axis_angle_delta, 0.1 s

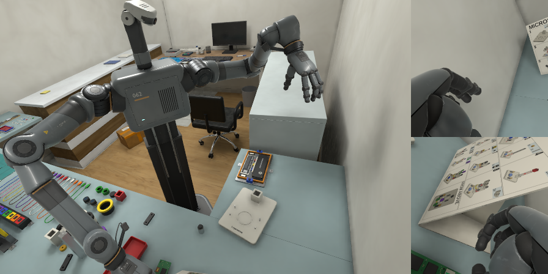R 581 -246 109, 1 -1 -100, 77 64 0, 7, tips 17 30 108, 25 63 109, 6 44 75, -13 40 67. L 428 456 525, 0 0 -100, -100 0 0, 96, tips 17 13 122, 29 -106 123, 6 -107 125, -18 -107 121. Base. Camera 963 -95 877, -77 26 -58, 40 91 -12

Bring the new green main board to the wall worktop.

right position: -0.1 -0.7 -0.3; rotation: 0.03 0.40 -0.92 2.1; thumb: 0.0 -0.1 0.0; index: 0.0 -0.1 0.0; middle: 0.0 0.0 0.0; ring: 0.0 0.0 0.0
left position: 0.0 0.0 0.0
base: 0.0 0.0 0.0
